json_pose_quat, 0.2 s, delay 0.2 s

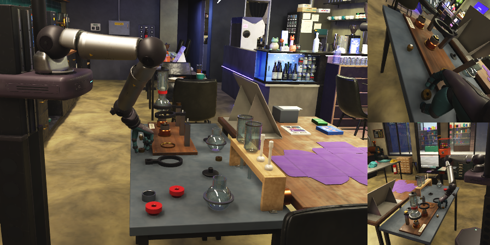R 319 263 15, 0 -1 -100, 62 78 0, 40, tips 15 19 124, 24 74 125, 6 74 125, -10 40 66, -21 39 59. Base. Camera 597 -1229 544, -6 96 -26, 100 7 3
{"arm": {"position": [0.319, 0.263, 0.015], "rotation": [0.000, 0.330, 0.944, -0.003], "gripper": 0.040, "thumb": [0.015, 0.019, 0.124], "index": [0.024, 0.074, 0.125], "middle": [0.006, 0.074, 0.125], "ring": [-0.010, 0.040, 0.066], "little": [-0.021, 0.039, 0.059]}, "base": [0.000, 0.000, 0.000]}

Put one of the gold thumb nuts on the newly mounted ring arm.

{"arm": {"position": [0.319, 0.263, 0.014], "gripper": 0.020, "thumb": [0.016, 0.035, 0.121], "index": [0.023, 0.067, 0.124], "middle": [0.006, 0.067, 0.123], "ring": [-0.010, 0.040, 0.063], "little": [-0.021, 0.039, 0.056]}}
